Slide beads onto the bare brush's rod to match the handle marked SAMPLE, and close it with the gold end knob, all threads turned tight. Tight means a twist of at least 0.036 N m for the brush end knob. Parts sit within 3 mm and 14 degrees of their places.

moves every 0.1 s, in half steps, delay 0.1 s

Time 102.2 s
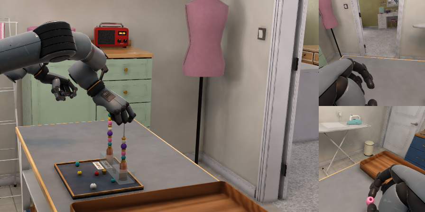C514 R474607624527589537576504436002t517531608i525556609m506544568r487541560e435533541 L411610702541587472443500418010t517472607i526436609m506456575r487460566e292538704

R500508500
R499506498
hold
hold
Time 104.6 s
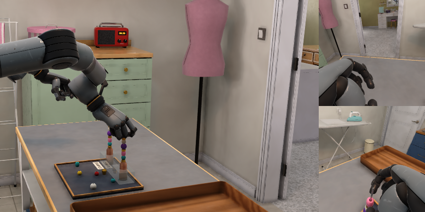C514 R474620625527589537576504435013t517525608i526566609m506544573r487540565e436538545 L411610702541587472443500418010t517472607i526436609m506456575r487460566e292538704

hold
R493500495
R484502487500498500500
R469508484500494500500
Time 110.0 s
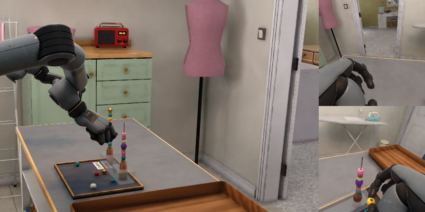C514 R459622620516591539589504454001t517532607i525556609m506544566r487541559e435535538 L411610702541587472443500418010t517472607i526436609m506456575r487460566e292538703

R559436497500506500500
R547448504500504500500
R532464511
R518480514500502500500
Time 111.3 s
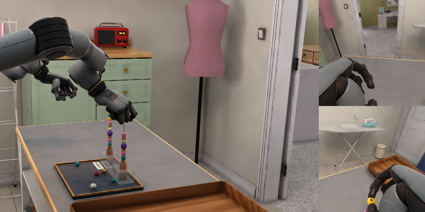C514 R474607624520590539587502450001t517532607i525556609m506544566r487541559e434531537 L411610702541587472443500418010t517472607i526436609m506456575r487460566e292538703

R500506497502500499500
R499508498
R500510500
R501514502
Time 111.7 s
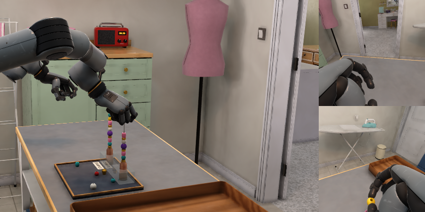C514 R474608625521589540587502450001t517532607i525556609m506544566r487541559e434531537 L411610702541587472443500418010t517472607i526436609m506456575r487460566e292538703

R501518502
R498518501
R499514498e499496508
R499508498e499496506
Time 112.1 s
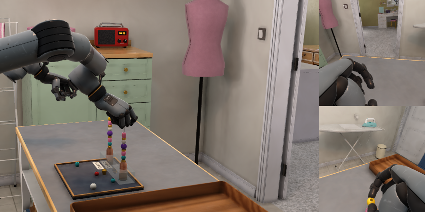C514 R474611625521589540587502450001t517532607i525556609m506544566r487541559e434533538 L411610702541587472443500418010t517472607i526436609m506456575r487460566e292538703

hold
R500502500
hold
hold
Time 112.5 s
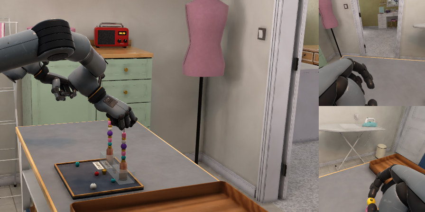C514 R474612625521589540587502450001t517532607i525556609m506544566r487541559e434532539 L411610702541587472443500418010t517472607i526436609m506456575r487460566e292538704

hold
R500508500
R500516500
R500520500t502504499i500496498r500501499
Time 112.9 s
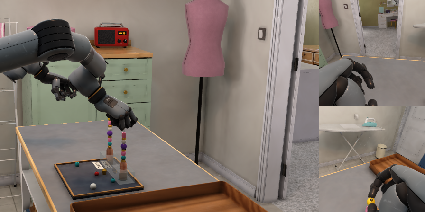C514 R474612625521589540587502450001t517532607i525556609m506544566r487541559e434532539 L411610702541587472443500418010t517472607i526436609m506456575r487460566e292538704

R500520500t502503499i500497498r500501500
R499514498t501501500i500499500r500500501
Rt499499500i500501500r500499501
Rr500499500
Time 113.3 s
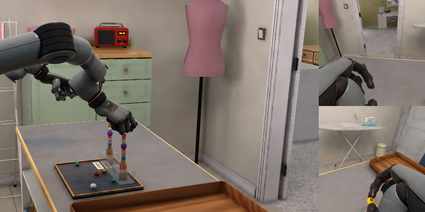C514 R474616625521589540587502450002t517532608i525556609m506544566r487542559e435534540 L412610702541587472443500418010t517472607i526436609m506456575r487460566e292538704

Rt499498500i500502500
Rt500497500i500503500
Rt501494501i501508500m500500501r500500501
Rt501495500i501509500m500500505r500500504
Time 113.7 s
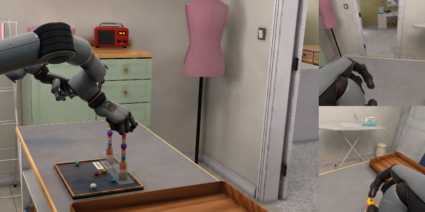C514 R474616625521589540587502450005t516530608i525558610m506544566r487541559e435534540 L411610702541587472443500418010t517472607i526436609m506456575r487460566e292538704

Rt501498500m500500506r500499506
Rm500500506
Rm500500504r500500504
hold
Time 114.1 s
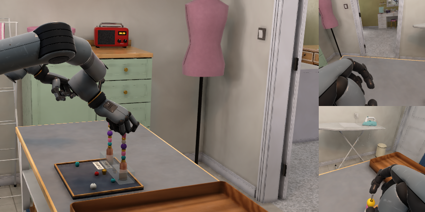C514 R474616625521589540587502450013t517526608i526567610m506544572r487540564e435534540 L411610702541587472443500418010t517472607i526436609m506456575r487460566e292538704

hold
R495502494500502500500m500500501
R488504484500504500500
R477512475500510500500
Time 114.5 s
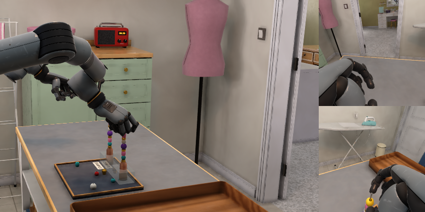C514 R473616624521589540586502449013t517526608i526567610m506543575r487541566e435534540 L411610702541587472443500418010t517472607i526436609m506456575r487460566e292538704

R471526470500516500500i500499499
R466548473501522502500t500501500
R462566481501528502500
R464576487500532503500i500499500
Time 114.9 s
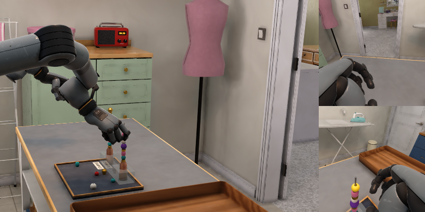C514 R467623618526589537578503438012t517526608i526567609m506543575r487541567e436536540 L411610702541587472443500418010t517472607i526436609m506456575r487460566e292538704

R472580494500534503500
R479584499501534502500
R486582501501530502500
R496572501498524501500
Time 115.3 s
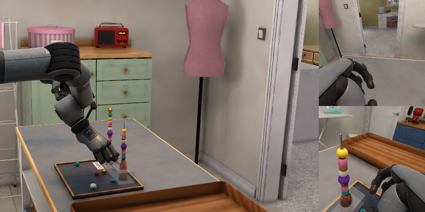C514 R462641616533589530560505420011t517527608i526566609m506543575r487541567e437547550 L411610702541587472443500418010t517472607i526436609m506456575r487460566e292538704

R504558502500518500500
R507542502501512502500
R507526502501506502500
R504512502500502500500
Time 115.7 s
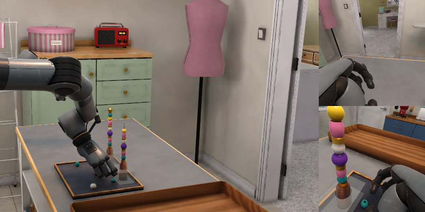C514 R463652617536590526550505413011t517527608i526566609m506543575r487541567e437558557 L411610702541587472443500418010t517472607i526436609m506456575r487460566e292538704

hold
hold
R508508497
R513518494
R515524496
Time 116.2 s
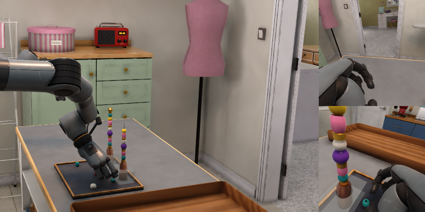C514 R464653617536590526550505413011t517527608i526566609m506543575r487541567e437559558 L411610702541587472443500418010t517472607i526436609m506456575r487460566e292538704

R511524501
R507520502
R503516500
R500508500
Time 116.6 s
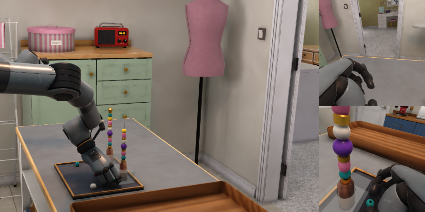C514 R466658617536590526550505413011t517527608i526566609m506543575r487541567e436562559 L412610702541587472443500418010t517472607i526436609m506456575r487460566e292538704

hold
Rt500502500i500497500
Rt500504500i500495500
hold
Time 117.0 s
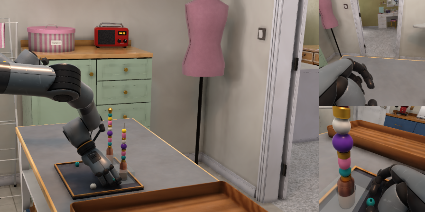C514 R466659617536590526550505413010t518528608i526564609m506543575r487541567e436563559 L411610702541587472443500418010t517472607i526436609m506456575r487460566e292538704

Rt500503499i500495500
Ri500495500
Rt500502500i500495500
Rt500502500i500497500
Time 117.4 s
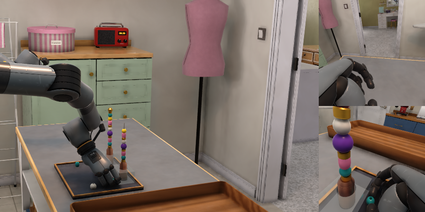C514 R466659617536590526550505413003t518531607i525558609m506543575r487541567e436563559 L411610702541587472443500418010t517472607i526436609m506456575r487460566e292538704

Rt500499499i500499499
Rt501502498i500498498m500500497r500500498
Rr500500497
Rt500503499i500497499m500500497
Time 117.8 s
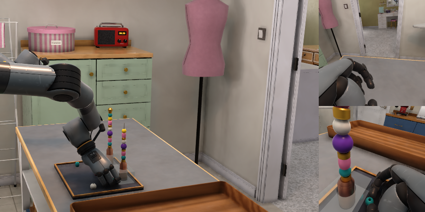C514 R466659617536590526550505413003t518531607i525557608m506544574r487541566e436563559 L411610702541587472443500418010t517472607i526436609m506456575r487460566e292538704

Rm500500497r500500497
R500498500i500496499m500500497r500500497
R499490498m500500497
R496478498500498500500t501504499m500500497r500500497
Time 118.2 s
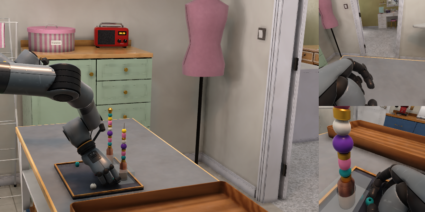C514 R466659617536590526550505413002t517531607i525556609m506544570r487541562e436563559 L411610702541587472443500418010t517472607i526436609m506456575r487460566e292538704

R493460498500496500500
R495440497500496500500
R499420498500494500500m500501498r500501499
R498404501500490500500
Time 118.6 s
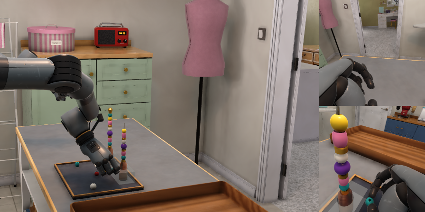C514 R465648616536590527552505415002t517531607i525556609m506544567r487541559e437556556 L411610702541587472443500418010t517472607i526436609m506456575r487460566e292538704

R502398503500488500500
R505398503500490500500
R509400508498490501500
R514404514498490501500
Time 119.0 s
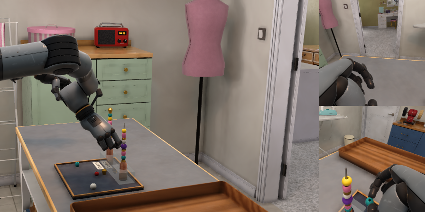C514 R466625617533589530559505419002t517531607i525556609m506545566r487542559e437542548 L411610702541587472443500418010t517472607i526436609m506456575r487460566e292538704

R521418517500492500500e488456489
R522436518500494500500
R521460517
R517480512500498500500
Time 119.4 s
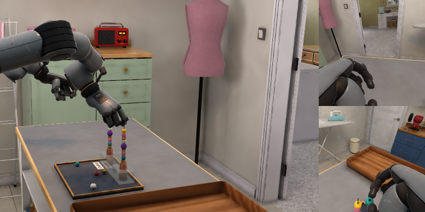C514 R470608621531590531563505423002t517531607i525556609m506545566r487542559e435533545 L411610702541587472443500418010t517472607i526436609m506456575r487460566e292538704

R511492507
hold
hold
hold
R505502506508500501500
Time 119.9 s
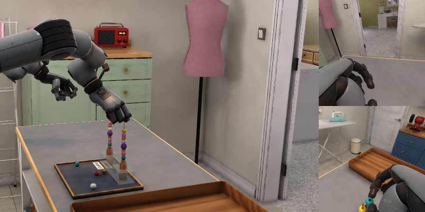C514 R472606622531590532564505423002t517531607i525556609m506545566r487542559e434532545 L411610702541587472443500418010t517472607i526436609m506456575r487460566e292538704

R512502511514500504500
R512502508511500504500
R505502503507500502500
R501504502
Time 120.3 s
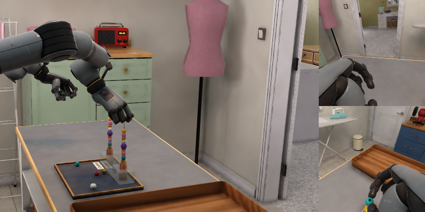C514 R473606624529588538564512424002t517532607i525556609m506545566r487542559e435533544 L412610702541587472443500418010t517472607i526436609m506456575r487460566e292538704

R500506500
R500508500
R500510500
R500514500
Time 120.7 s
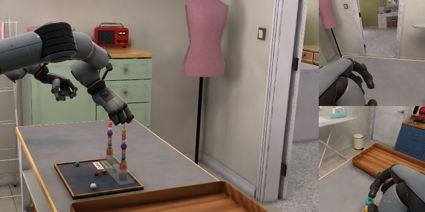C514 R473607624529588539564513424002t517532607i525556609m506545566r487542559e435534543 L411610702541587472443500418010t517472607i526436609m506456575r487460566e292538704

R500516500
R500516500
R500516500
hold
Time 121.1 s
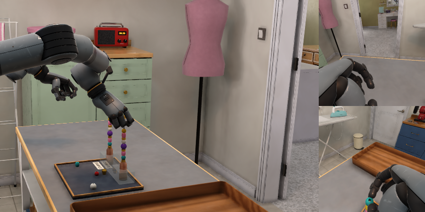C514 R474610624529587539564513424002t517532607i525556609m506545566r487542559e435535544 L411610702541587472443500418010t517472607i526436609m506456575r487460566e292538704

R499504498
hold
hold
hold
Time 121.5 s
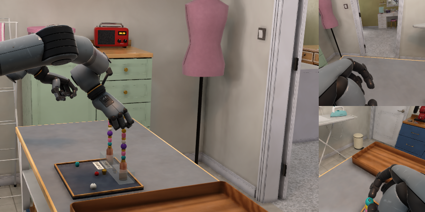C514 R473611624529587539564513424002t517532607i525556609m506545566r487542559e435536544 L411610702541587472443500418010t517472607i526436609m506456575r487460566e292538704

hold
R500504500
R500506500t502503499
Rt501501500i500499500
Rt500499500i500501500
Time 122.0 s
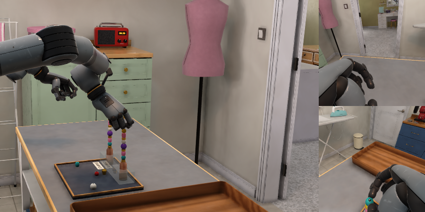C514 R473612624529588539564513424002t517531607i525556609m506545566r487542559e436536544 L411610702541587472443500418010t517472607i526436609m506456575r487460566e292538704

R500502500t499499500i500502500
Rt499498500i500503500
Rt500496500i501506500m500500502r500500502
Rt501493500i501509500m500499505r500499504
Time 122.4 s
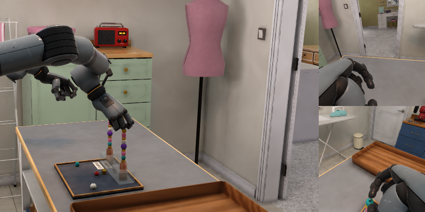C514 R473612624529588539564513424004t517530607i525558609m506545566r487542559e436536544 L411610702541587472443500418010t517472607i526436609m506456575r487460566e292538704

Rt501496500m500499507r500499505
Rr500499505
Rm500500504r500500504
hold
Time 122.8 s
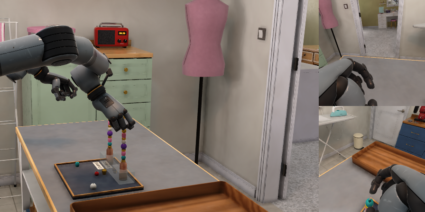C514 R473612624529588539564513424013t517525607i526566609m506544572r487540564e436536544 L411610702541587472443500418010t517472607i526436609m506456575r487460566e292538704

Rm500500502
R497502500
R491504495
R480508488497502500500
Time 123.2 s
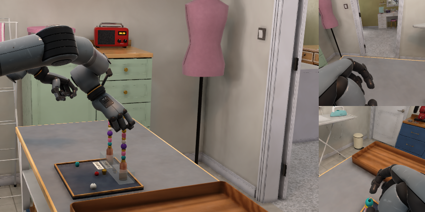C514 R473612624529588539564513424013t517526607i526567609m506544575r487541566e436536544 L411610702541587472443500418010t517472607i526436609m506456575r487460566e292538704

R467520488496504501500
R458534495494504502500
R465534497
R477524500498502501500
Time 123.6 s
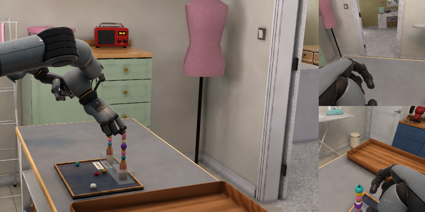C514 R466617622529589535562511422013t517526607i526567609m506544575r487541566e436537546 L411610702541587472443500418010t517472607i526436609m506456575r487460566e292538704

R489512499498502501500
hold
hold
R500502500
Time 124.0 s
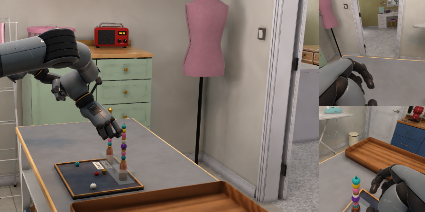C514 R464619622529589534561510421013t517526607i526567609m506544575r487541566e436538547 L411610702541587472443500418010t517472607i526436609m506456575r487460566e292538704

hold
Rt500498503i500504505m500500504
Rt499488512i501516514m500502520
Rt499474516i502530515m500529543
Rt500468511i503530509m500555544
Rt501473503i502523500m500554528
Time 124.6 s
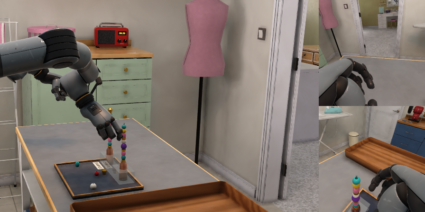C514 R464619622529589534561510421034t516514619i527583623m506546597r487541566e436538547 L411610702541587472443500418010t517472607i526436609m506456575r487460566e292538704

Rm500539508
Ri500504499m500518500
hold
Rt500499500
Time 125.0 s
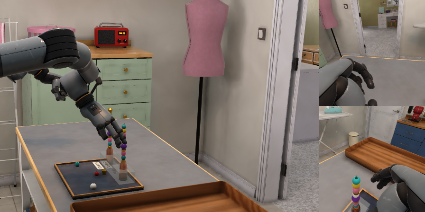C514 R464619622529589534561510421096t517488622i529606623m506604625r487541566e436538547 L411610702541587472443500418010t517472607i526436609m506456575r487460566e292538704

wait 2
Ri500501500
Lt500503504i500496506
Lt499513513i501483515
Lt499528516i502468516
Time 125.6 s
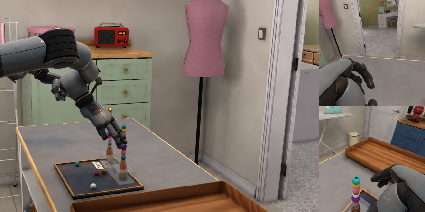C514 R464619622529589534561510421096t517487622i529607623m506607625r487541566e436538547 L411610702541587472443500418011t517473608i526435610m506456575r487460566e292538704

Lt500534511i503468509
Lt501528502i502476500
hold
hold
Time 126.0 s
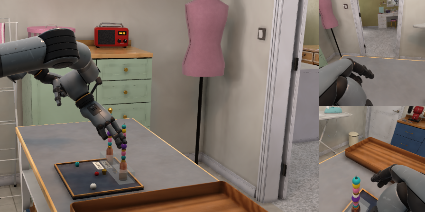C514 R464619622529589534561510421096t517487622i529607623m506607625r487541566e436538547 L411610702541587472443500418063t516507624i529399625m506456575r487460566e292538704

Lt500502499
hold
hold
hold
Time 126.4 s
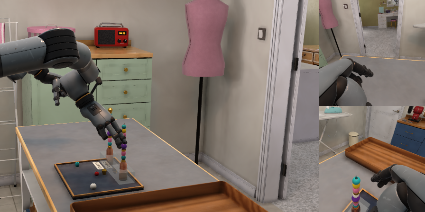C514 R464619622529589534561510421096t517487622i529607623m506607625r487541566e436538547 L411610702541587472443500418070t517512622i529396624m506456575r487460566e292538704

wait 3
Rt500501500i500499500
R498502501t500506502i499494502m500494500
R497504502t500512502i499489501m500488500
R495506507t499514501i499485501m500488500
R493508508t499510500m500488500
R492510509498502501500t500509500i499490500m500488500
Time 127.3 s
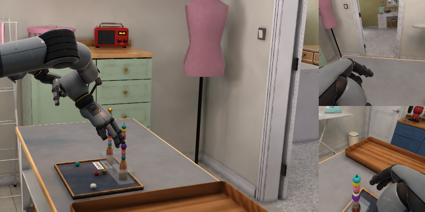C514 R463620623529589534561510421081t517498624i528595625m506597625r487541566e436538548 L411610702541587472443500418070t517513622i529396624m506456575r487460566e292538704

R489512512t500511500i499489500m500488500
R488516514497502500500t500513500i499489500m500488500
R487518516496502501500t500510500i499489500m500488500
R484522515496504501500t500509500i499488500m500488500
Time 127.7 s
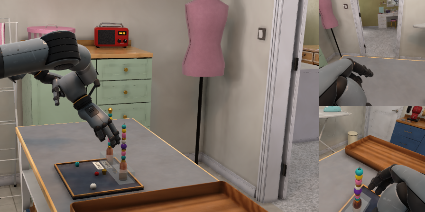C514 R461622625529590533560509421055t517511624i527581625m506582625r487541566e436540552 L411610702541587472443500418070t517513622i529396624m506456575r487460566e292538704

R482526516496504501500t500509500i499489500m500489500
R482528519494504502500t500509500i499494500m500495500
R482530519494504502500t500499500
R481536521494504502500t500504499i500496499m500496499r500500499
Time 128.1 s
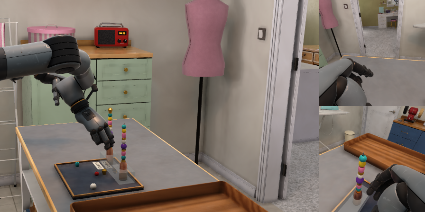C514 R457627629529591528557507418031t517521624i526569625m506569625r487541566e435544559 L411610702541587472443500418070t517513622i529396624m506456575r487460566e292538704

R482538519492506503500t500502500i500498500m500498500r500500501
R485536517492506503500t500503500m500499500
R488538517494506502500t500506499i500498500m500498500r500500498
R491536515496504501500t500502500i500500499m500499500r500499500
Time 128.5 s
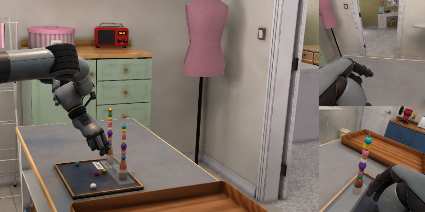C514 R454635633528594522554504416027t517524624i525567625m506567625r487541567e433550568 L411610702541587472443500418070t517513622i529396624m506456575r487460566e292538704

R496534511497504502500i500501500m500501500
R499530508497504502500m500501500
R499526506r500500501
R501524504497500500500
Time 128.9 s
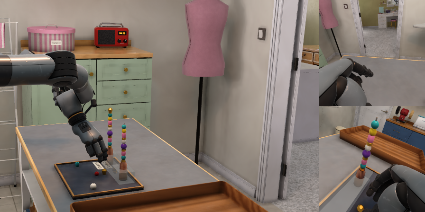C514 R453642635527595518551501414025t517526624i525567625m506567625r487540567e431556573 L411610702541587472443500418070t517513622i529396624m506456575r487460566e292538704

R504520505497502500500
R504518502498502501500
R503514500
R503510500
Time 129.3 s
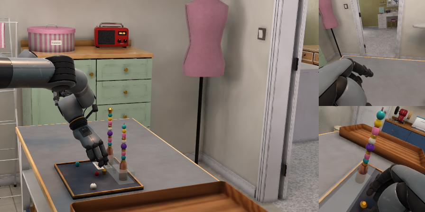C514 R453647636527595516550500413025t517526624i525568625m506567624r487540567e429560576 L411610702541587472443500418070t517513622i529396624m506456575r487460566e292538704

R503506500
hold
R500502500
hold
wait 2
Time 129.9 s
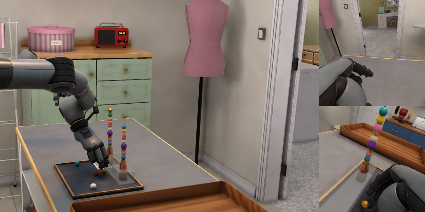C514 R454648636527595516550500413025t517526624i525568625m506567624r487540567e429560576 L411610702541587472443500418070t517513622i529396624m506456575r487460566e292538704

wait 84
R508510497 Lt500489502i500504501
R513518494 Lt500483502i499510501
R512524496 Lt500482502i499511501
R509526498 Lt500486500i499509499
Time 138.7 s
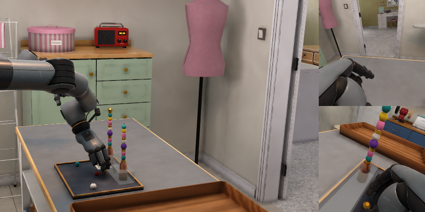C514 R456651636527595516550500413025t517526624i525568625m506567624r487540567e429561576 L411610702541587472443500418055t517501624i528404626m506456575r487460566e292538704

R506522501 Lt500488500i499508499
R503514500 Lt500487500i499509500
Lt500493500i499512500
R500502500 Li499511500
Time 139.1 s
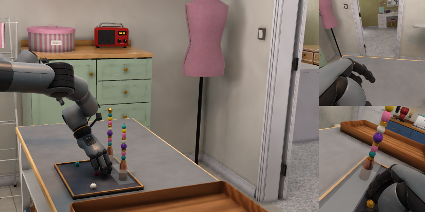C514 R457654636527595516550500413025t517526624i525568625m506567624r487540567e429564577 L411610702541587472443500418033t517485624i527415625m506456575r487460566e292538704

R500502500t500504500i500496500m500497500 Lt500499500i499509500
Rt500506500i499494500m500495500
Lt500499500
Rt500505500i499494500m500495500 Lt500501500i500503500
